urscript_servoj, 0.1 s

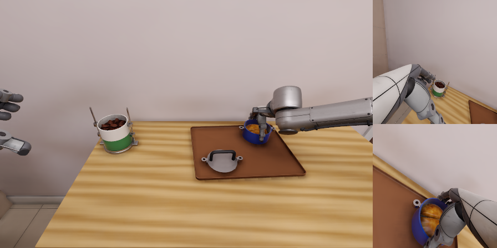R joints 90 72 -110 108 50 -44 84, 707 -338 47, 0 0 -100, 99 -10 0, 104, tips 10 -4 134, 25 117 131, 6 118 131, -11 115 130. L joints -16 107 76 142 -84 79 -56, 357 226 372, 49 -56 -67, -78 -63 -5, 104, tips 9 10 133, 25 -112 135, 7 -113 135, -11 -113 131. Torso joints 580. Camera 140 -5 514, 80 -5 -60, -6 -100 0
servoj([1.5721, 1.2644, -1.9196, 1.8826, 0.8753, -0.7616, 1.4740]) # right
rq_move(0) # right
set_thumb([0.010, -0.004, 0.134]) # right
set_index([0.025, 0.117, 0.131]) # right
set_middle([0.006, 0.118, 0.131]) # right
set_ring([-0.011, 0.115, 0.130]) # right
servoj([-0.2849, 1.8755, 1.3210, 2.4858, -1.4702, 1.3703, -0.9764]) # left
rq_move(0) # left
set_thumb([0.009, 0.010, 0.133]) # left
set_index([0.025, -0.112, 0.135]) # left
set_middle([0.007, -0.113, 0.135]) # left
set_ring([-0.011, -0.113, 0.131]) # left
set_torso([0.580])

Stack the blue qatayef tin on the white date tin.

servoj([1.5794, 1.2672, -1.9190, 1.8854, 0.8879, -0.7639, 1.4643]) # right
rq_move(33) # right
set_thumb([0.010, 0.039, 0.133]) # right
set_index([0.024, 0.095, 0.135]) # right
set_middle([0.006, 0.105, 0.132]) # right
set_ring([-0.010, 0.108, 0.132]) # right
